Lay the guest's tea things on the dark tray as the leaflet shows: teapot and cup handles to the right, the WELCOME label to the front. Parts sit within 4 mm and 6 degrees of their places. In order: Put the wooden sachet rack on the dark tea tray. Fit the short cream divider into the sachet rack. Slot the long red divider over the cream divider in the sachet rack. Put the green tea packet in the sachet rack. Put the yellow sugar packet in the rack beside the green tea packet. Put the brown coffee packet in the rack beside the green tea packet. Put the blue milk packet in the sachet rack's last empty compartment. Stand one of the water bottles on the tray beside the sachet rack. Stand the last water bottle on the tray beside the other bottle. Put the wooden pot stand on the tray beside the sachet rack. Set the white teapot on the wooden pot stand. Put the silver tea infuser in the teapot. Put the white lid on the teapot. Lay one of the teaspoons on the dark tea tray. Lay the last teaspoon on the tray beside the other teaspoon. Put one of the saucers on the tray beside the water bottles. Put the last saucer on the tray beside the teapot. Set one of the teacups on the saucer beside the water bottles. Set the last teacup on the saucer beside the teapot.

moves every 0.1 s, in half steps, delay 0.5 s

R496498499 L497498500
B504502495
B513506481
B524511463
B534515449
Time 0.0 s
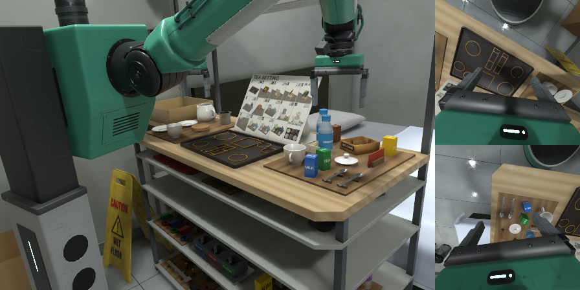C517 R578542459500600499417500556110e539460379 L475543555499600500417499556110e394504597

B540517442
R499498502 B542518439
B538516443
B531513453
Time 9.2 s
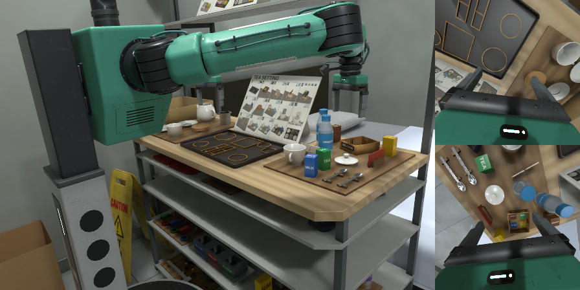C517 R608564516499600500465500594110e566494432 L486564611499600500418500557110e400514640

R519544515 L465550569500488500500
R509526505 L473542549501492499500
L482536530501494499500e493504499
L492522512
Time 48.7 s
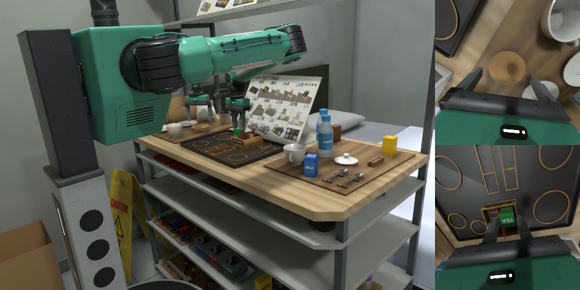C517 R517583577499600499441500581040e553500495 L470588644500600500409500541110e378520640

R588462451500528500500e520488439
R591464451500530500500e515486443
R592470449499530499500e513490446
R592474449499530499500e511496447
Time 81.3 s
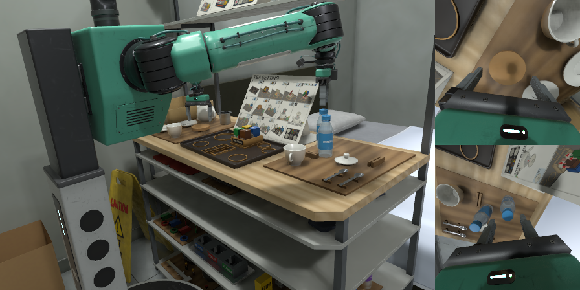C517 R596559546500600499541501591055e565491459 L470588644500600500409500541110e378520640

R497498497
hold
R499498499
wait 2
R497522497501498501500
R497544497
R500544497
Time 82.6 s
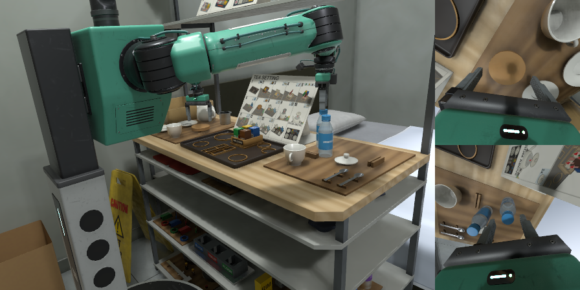C517 R596564546499600499541501591055e565494459 L470588644500600500409500541110e378520640

R500498497501500501460
R500498497501500501460
R498498496500500500460
R497498497500500500468
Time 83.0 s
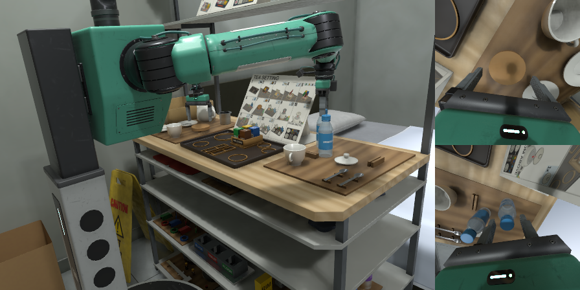C517 R596569546500600500541500591055e565496459 L470588644500600500409500541110e378520640

hold
hold
R497490497
R494476497500498500500
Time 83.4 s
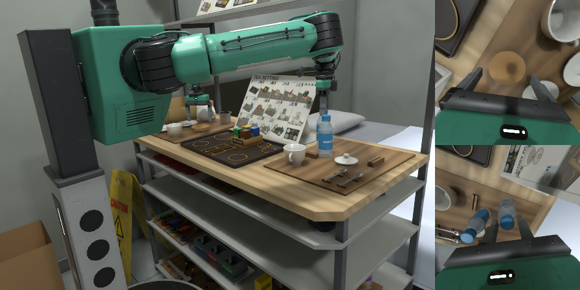C517 R596568546499600500541500591032e565496459 L470588644500600500409500541110e378520640

R479464496500496500500e497478497
R453466494500492500500
R429468493500490500500
R412472494500490500500
R402476501500490500500
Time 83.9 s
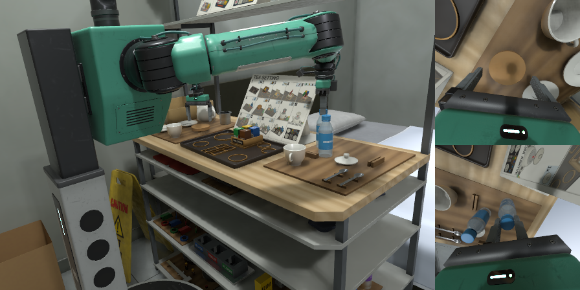C517 R596568546499600500541500591029e565496459 L470588644500600500409500541110e378520640

R397484510500488500500e496480507
R399490520500488500500
R402496531499490501500
R406502541499490501500
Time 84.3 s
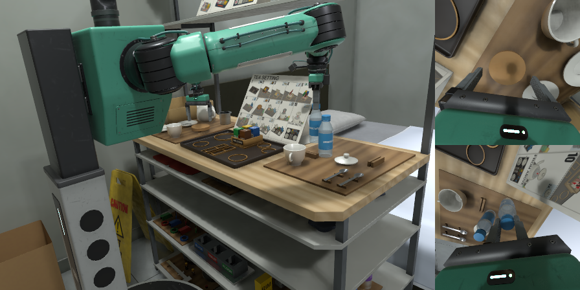C517 R587562545499600500536500593029e565491455 L470588644500600500409500541110e378520640

R412508549501488501500e489502564
R425512547501490501500e488504563
R439516541500490500500e487508557
R457520528500492500500e490512546
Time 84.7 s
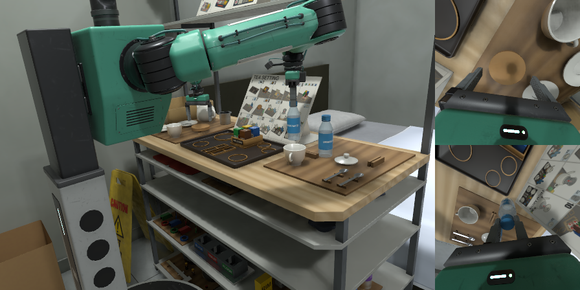C517 R565558547500600500528500596029e565487455 L470588644500600500409500541110e378520640

R478522512e495514526
R493518502501498499500e499512510
Re499506507
hold
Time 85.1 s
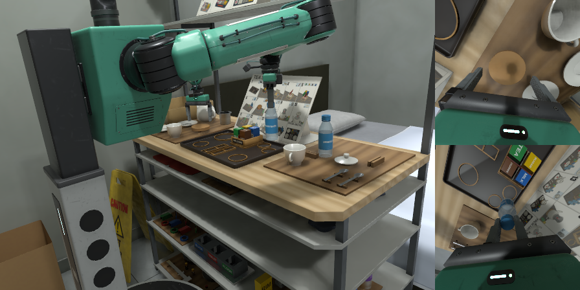C517 R546560558499600500520500598029e563487467 L470588644500600500409500541110e378520640

R500496497
hold
hold
hold
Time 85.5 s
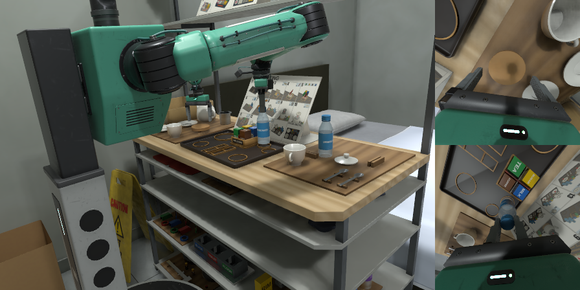C517 R541565562500600500516500599029e561489473 L470589644500600500409500541110e378520640

R501496496
hold
hold
hold
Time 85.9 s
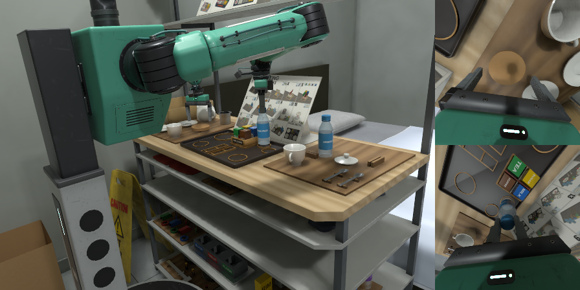C517 R541566562500600500516500599029e561489473 L470588644500600500409500541110e378520640

R500504497501500501500
R500512497502500504500
R500514494
R500512497
R500506497
R497502497501500499515
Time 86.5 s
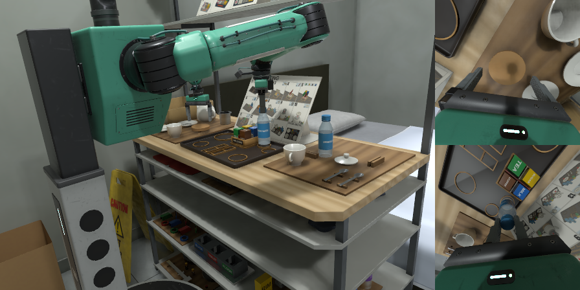C517 R541565562500600500516500599029e561489473 L470588644500600500409500541110e378520640

hold
R500500497
hold
R500494497
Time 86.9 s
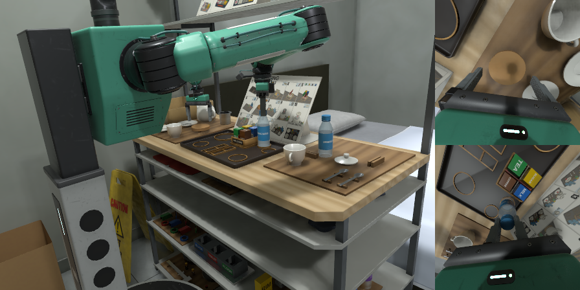C517 R541569562498600500516500599029e562491473 L470588644500600500409500541110e378520640

R500474497
R503454494
R518450481500496500500
R539456465500492500512e506482464
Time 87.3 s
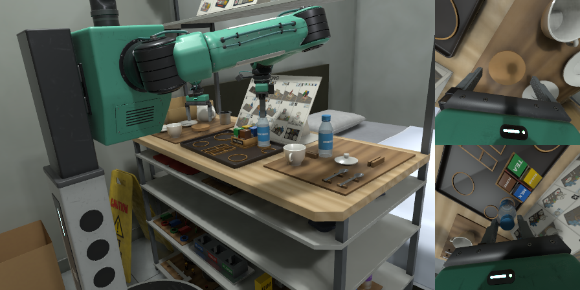C517 R541569562499600501516499599044e562491473 L470588644500600500409500541110e378520640

R559464449500490500500e510486446
R572470439500488500500e511492439
R577478433500488500500
R580482433500490500500
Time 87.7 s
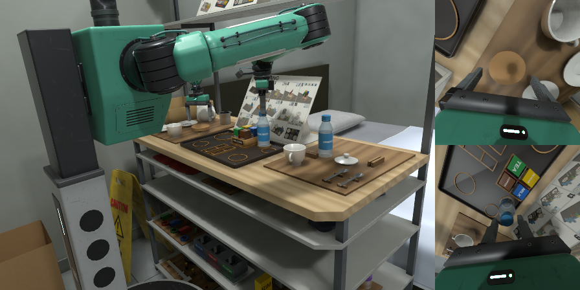C517 R541564562499600501516499599044e562489472 L470588644500600500409500541110e378520640

R580488433499490499500
R579492434499490499500e503502448
R577498433499490499500
R577502433499490499500
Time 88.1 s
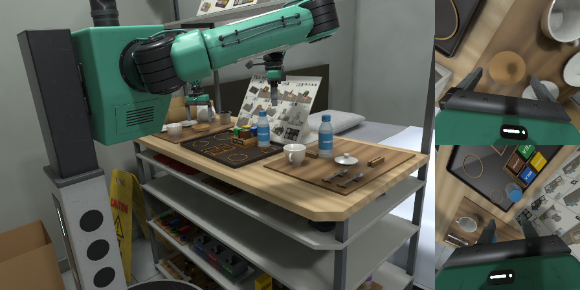C517 R553556552499600501508499600056e564486460 L470588644500600500409500541110e378520640

R573510437500490500500
R565514446500492500500
R546518461499492499500
R529520475499494499500e500506494
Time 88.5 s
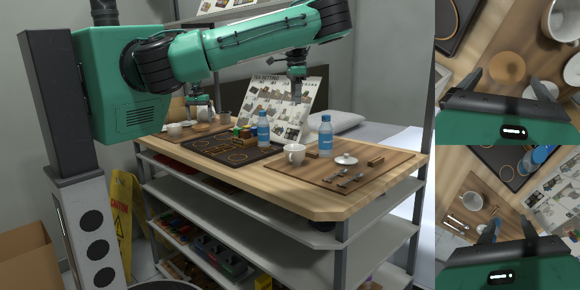C517 R571554538499600500500500600056e565487445 L470588644500600500409500541110e378520640

R511514488499496499500
hold
R499498499
hold
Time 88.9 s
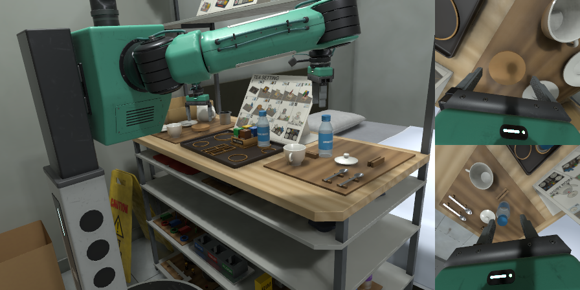C517 R587556525499600500493500600056e565490434 L470588644500600500409500541110e378520640

R499502499
R497522497501502499500
R497542497
R499544499
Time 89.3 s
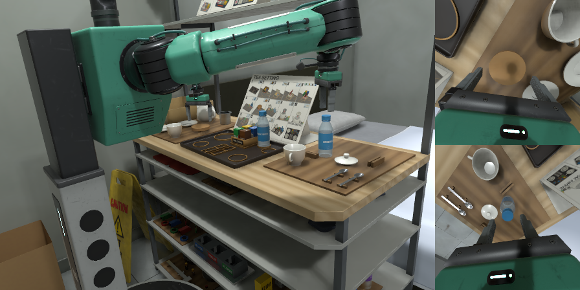C517 R591559522499600499489500599056e565491433 L470588644500600500409500541110e378520640

R500532500
R499516499
hold
hold
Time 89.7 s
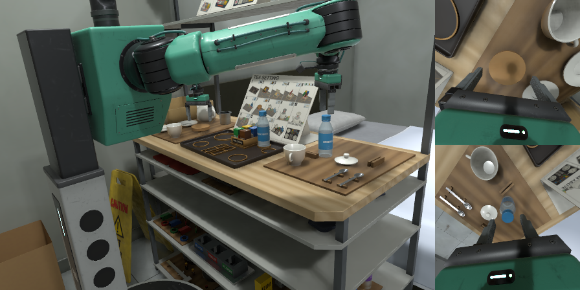C517 R591562521500600500490500600056e565492433 L470588644500600500409500541110e378520640

R499498499500500500460
R499498499500500500460
R499498499500500500460
R499498499500500500471
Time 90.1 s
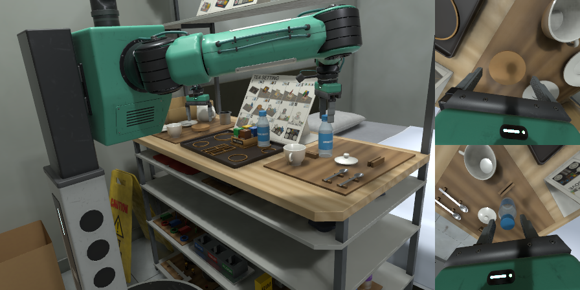C517 R591569522500600500490500600056e566495433 L470588644500600500409500541110e378520640

R499496499
R497482497
R494466500501496499500
R478458509501484499500
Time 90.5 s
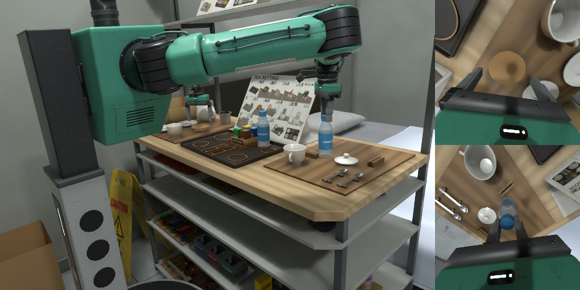C517 R591568522500600500490500600029e566495433 L470588644500600500409500541110e378520640

R457456517500474500500e499478513
R436462527500468500500e499478521
R422470536500466500500e501486528
R416482539499466501500e501490537
R413490539499466501500e501490542
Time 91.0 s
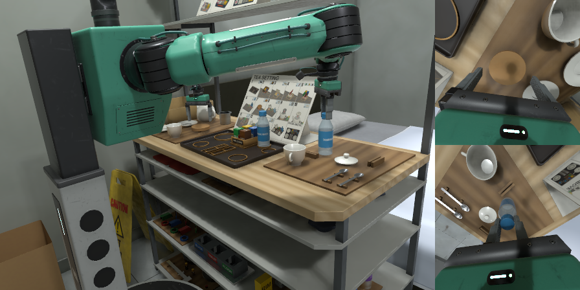C517 R591565522500600500489500599029e566494433 L470588644500600500409500541110e378520640

R411496539500466500500e501498545
R411500539501466501500e500498550
R413508539501466501500e499498554
R419512536500466500500
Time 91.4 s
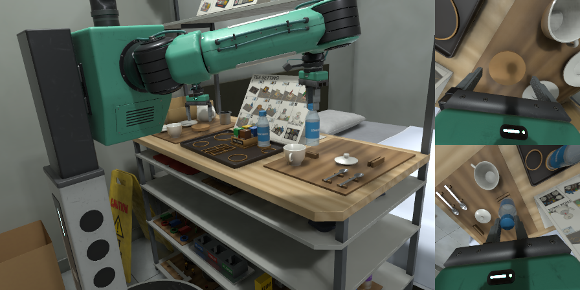C517 R578558528500600500467500594029e565490436 L470588644500600500409500541110e378520640

R431518529500468500500
R447522521500470500500
R471526511500480500500
R490526502
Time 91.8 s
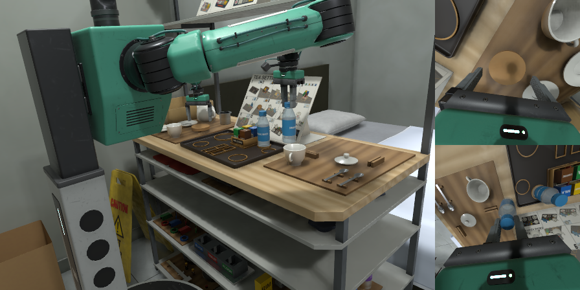C517 R559557537500600500444500583029e565488445 L470588644500600500409500541110e378520640

R500516497
hold
hold
hold
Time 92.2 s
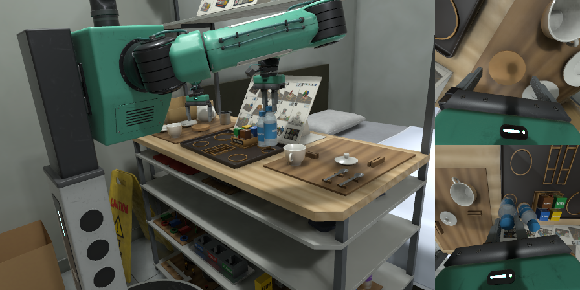C517 R544562544500600500425500566029e565490454 L470588644500600500409500541110e378520640

hold
R500504497500498500500 L500520497
R500510497 L500540494
R500514497 L500540494500502503500
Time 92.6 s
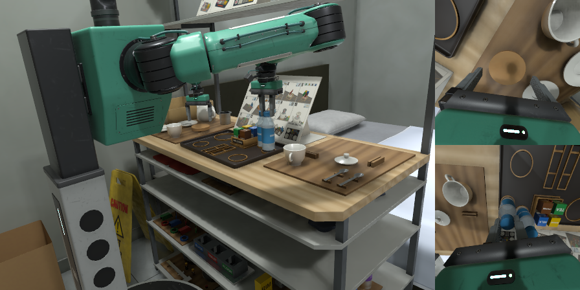C517 R543566544500600500423500564029e565492456 L470588644500600500409500541110e378520640

R499512499 L500526497
L500514497500500500500
hold
R498498496
R498500496501500501515 L499496499501500499460
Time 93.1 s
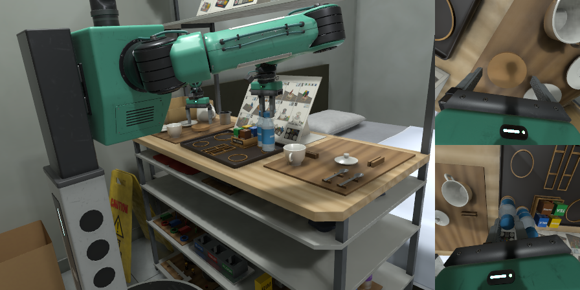C517 R543567544500600500422500563029e565492456 L470593644500600500409500541110e379522639

L500496497501500499460
L500498497500500500460
L501498499500500500490
R500494497 L501494499500500500490
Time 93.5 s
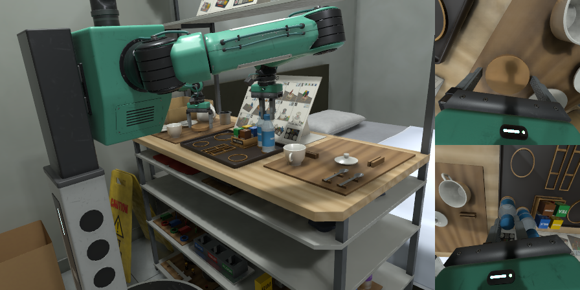C517 R543569544500600500422500563029e566493456 L470597644499600500409499541110e380524639

R500474497 L503484494500498500490
R501454496e497476497 L508472486500496500500
R516452483e498474482 L522468468500492500500
R537460469 L535472448500490500500
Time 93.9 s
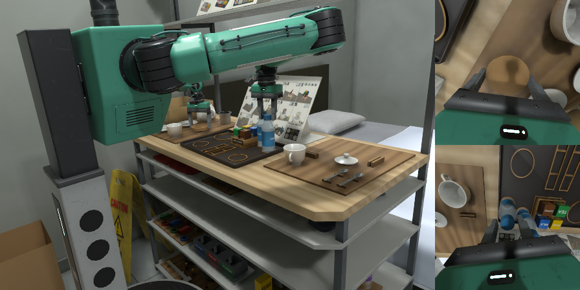C517 R543569544499600500422499563044e566494456 L470597644499600500409499541093e380523639

R562482452 L550476432500488500500
R579502437500500500496 L559480423500488500500
R584518431e501512435 L564488418500488500500
R584524434 L563496416500486500500
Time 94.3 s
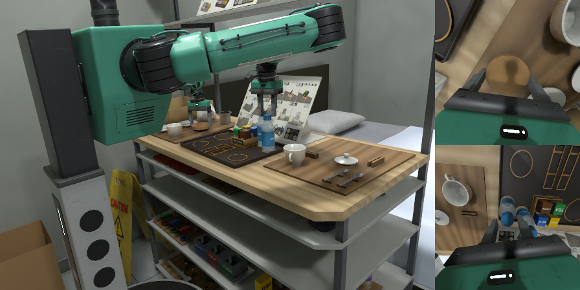C517 R543564544499600500422499563044e565491455 L472594643499600500408499540093e380523639

R582526437 L559504421500486500500
R580532436 L556512423500488500500
R579536437 L548518435500490500500
R578540438e496520466 L537522449499490499500
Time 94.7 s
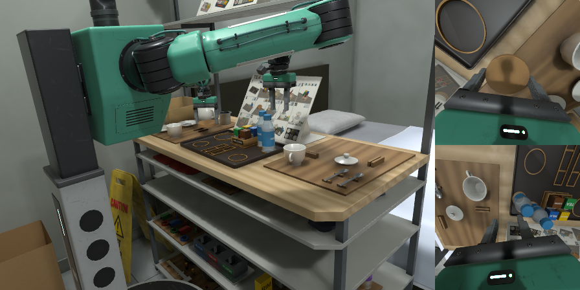C517 R555560535499600500422499563043e566491443 L482589630499600500405499532093e390523640

R576542440e496516475 L522524471499492499500
R575544441e497520477 L507524487
R568546446e498524484 L500516497
R560544452 L497504500501498499500
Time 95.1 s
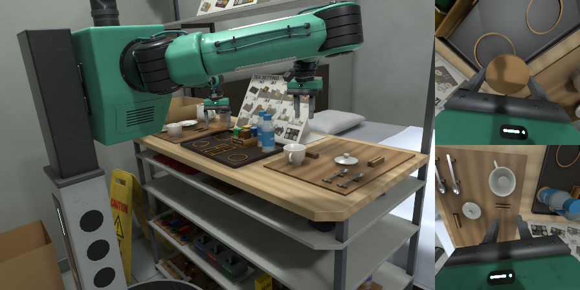C517 R574566521499600500422499563040e565495429 L495590612499600500402499522093e407527637

R540542466 L497498500
R521538481
R508522494
hold
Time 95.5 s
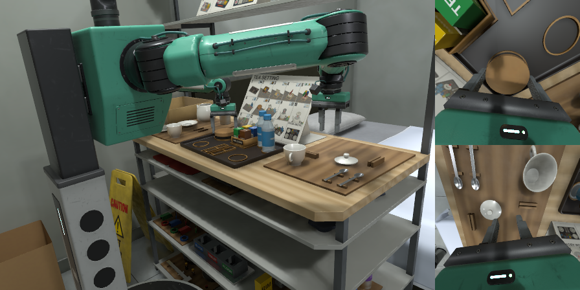C517 R592576508499600500422499563040e564499421 L501596605499600500401499516093e414531634

R497496500
hold
hold
hold
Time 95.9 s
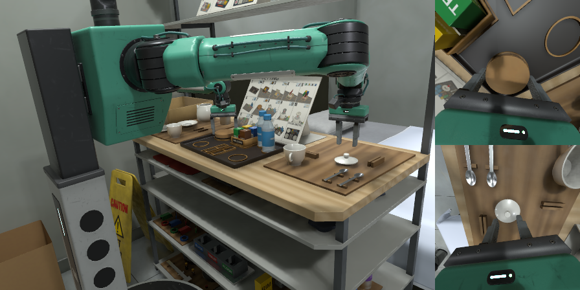C517 R602586500499600500422499563040e564504419 L501597605499600500401499516093e414531634

R497496503
R496496504 L496500502
hold
hold
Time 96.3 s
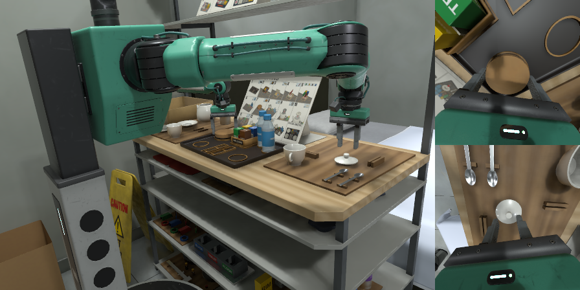C517 R602587500499600500422499563040e564504419 L501597605499600500401499516093e414531634

hold
L499498501497502500500
L499502501
L499506501
L497508500
L497508500
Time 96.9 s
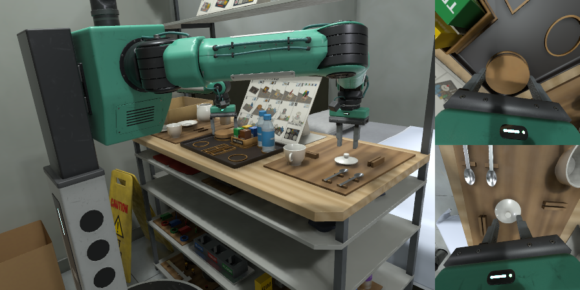C517 R602587500499600500422499563040e564504419 L501597605499600500401499516093e414531634

L497508500
L499506499
L499502499500500500512
hold
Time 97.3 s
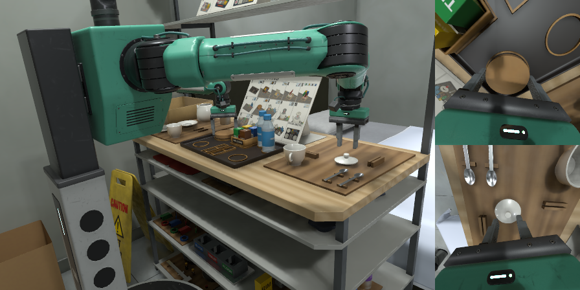C517 R602587500499600500422499563040e564504419 L501598605499600499401499517093e413532634

hold
hold
L497496500
L497482500
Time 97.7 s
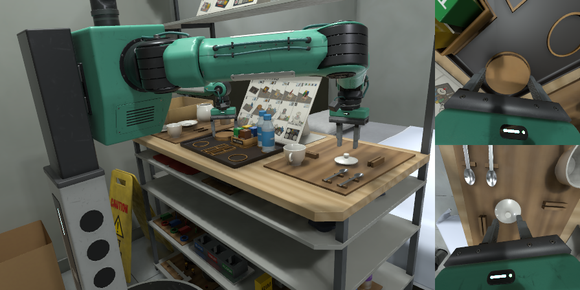C517 R602587500499600500422499563040e564504419 L501600605499600499401499516093e414533634

L496468504500498500500
L491460521500494500500
L486458544500488500505
L479458566500482500500
L474458583500478500500
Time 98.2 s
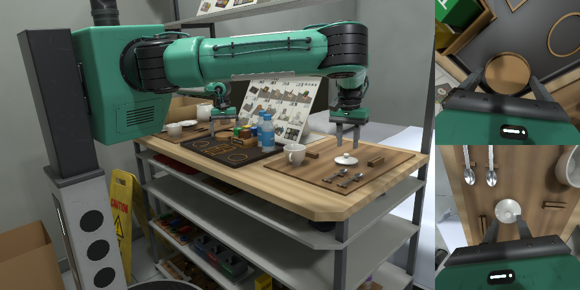C517 R602587500499600500422499563040e564504419 L501599605499600499401499517105e414533634

L473460590500476500500
L471464591500476500500
L471466591500476500500
L473466593501476499500
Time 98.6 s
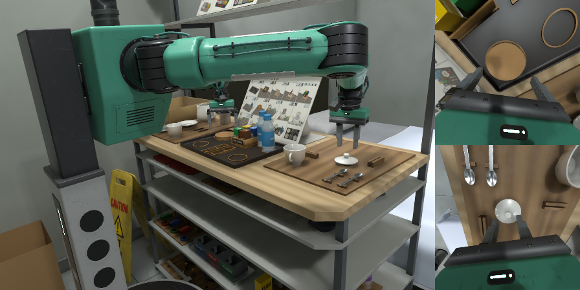C517 R602587500499600500422499563040e564504419 L499591612499600499401499510110e411529636

L473468593503476500500
L471472591501474501500
L471474591500474500500
L471476594503476500500
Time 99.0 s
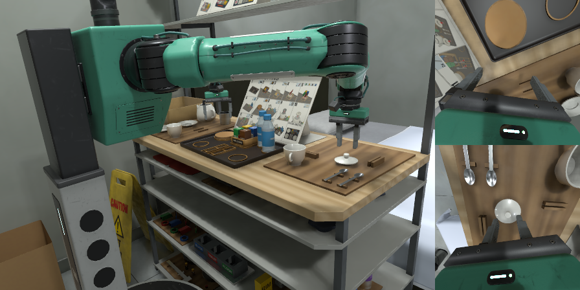C517 R602587500499600500422499563040e564504419 L494583632499600498400499492110e402524638

L471478594503476500500
L471480594500474500500
L471482594500474500500
L473486593503474500500
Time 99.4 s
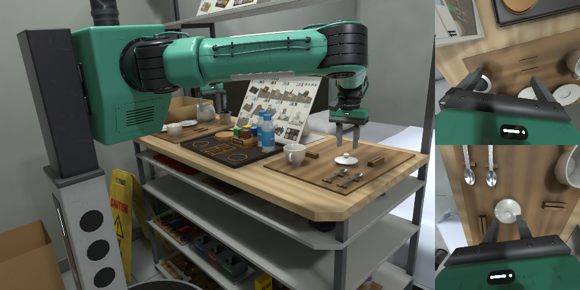C517 R602587500499600500422499563040e564504419 L488576652499600499404499473110e396520640

L473490587503476500500
L475494578501480501500
L482504557501486501500
L490512534503490500500
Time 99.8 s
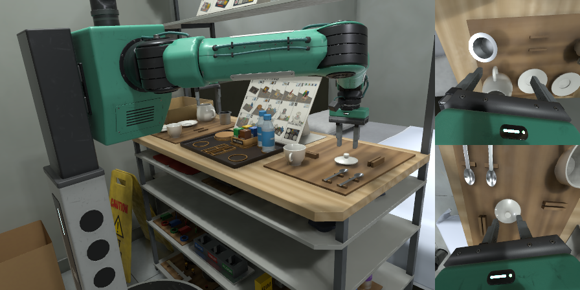C517 R602587500499600500422499563040e564504419 L482572674499600499411499455110e395518640

L495510514
hold
L497498497
hold
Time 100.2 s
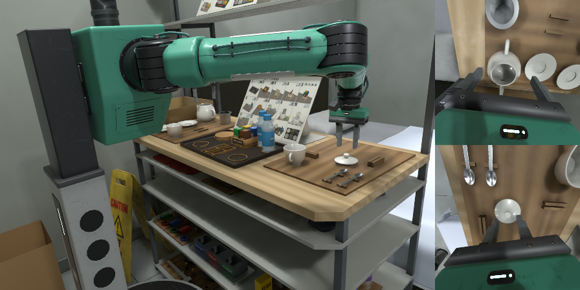C517 R602587500499600500422499563040e564504419 L477570692499600499420498440110e399516640

hold
hold
L500498497
hold
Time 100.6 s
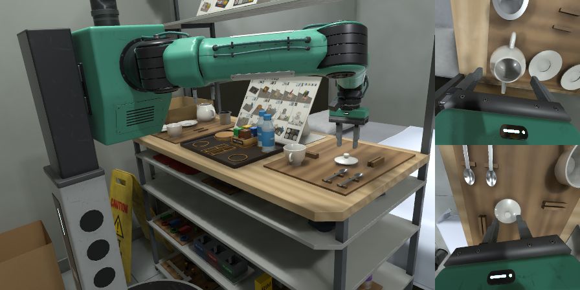C517 R602587500499600500422499563040e564504419 L476572696499600500422499438110e401516640

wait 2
L498520496
L498542496
L500552497
L500550497
